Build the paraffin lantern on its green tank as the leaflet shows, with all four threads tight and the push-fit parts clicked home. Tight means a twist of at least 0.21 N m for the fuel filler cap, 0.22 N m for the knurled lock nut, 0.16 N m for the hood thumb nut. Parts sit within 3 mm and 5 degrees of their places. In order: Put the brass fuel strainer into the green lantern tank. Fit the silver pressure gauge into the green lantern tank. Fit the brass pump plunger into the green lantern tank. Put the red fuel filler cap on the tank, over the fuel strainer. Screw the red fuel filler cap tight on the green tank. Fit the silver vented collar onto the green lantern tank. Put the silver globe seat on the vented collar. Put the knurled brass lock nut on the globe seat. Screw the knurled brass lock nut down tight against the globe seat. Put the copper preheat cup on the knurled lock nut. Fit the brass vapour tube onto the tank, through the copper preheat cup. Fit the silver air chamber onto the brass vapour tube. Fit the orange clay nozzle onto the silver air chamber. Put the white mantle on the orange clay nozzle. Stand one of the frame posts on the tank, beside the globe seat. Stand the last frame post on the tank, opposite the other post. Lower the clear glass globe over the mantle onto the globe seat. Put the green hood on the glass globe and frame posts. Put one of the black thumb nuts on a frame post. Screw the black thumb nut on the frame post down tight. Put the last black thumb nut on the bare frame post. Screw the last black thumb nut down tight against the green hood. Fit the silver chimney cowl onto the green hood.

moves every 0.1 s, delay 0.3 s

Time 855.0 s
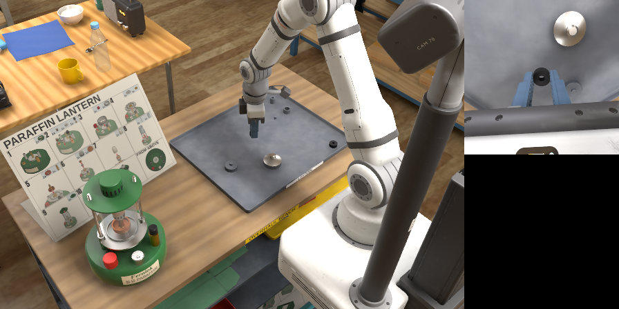C544 R516741527501600501510501401023e550609481

R466476463500488500500
R466475463500489501500
R466475462499488501500
R465476463499488500500
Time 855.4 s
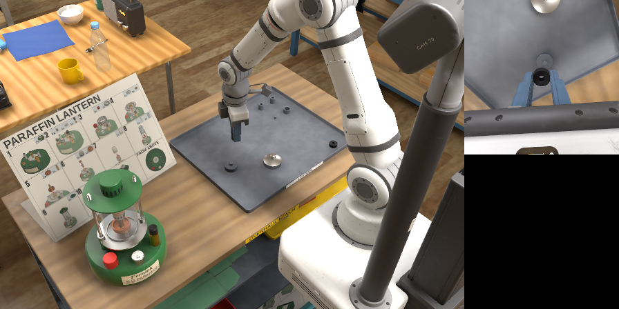C544 R502731512501600501527500404023e548604468

R465476463499488500500
R465476463499488500500
R466475463499488501500
R465476463500489501500
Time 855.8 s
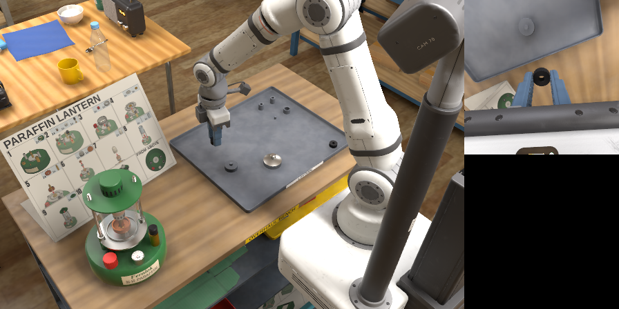C544 R487721496501600500543500410023e547602458

R465476463500489500500
R465476463499488500500
R466476463499488500500
R466476463499488500500
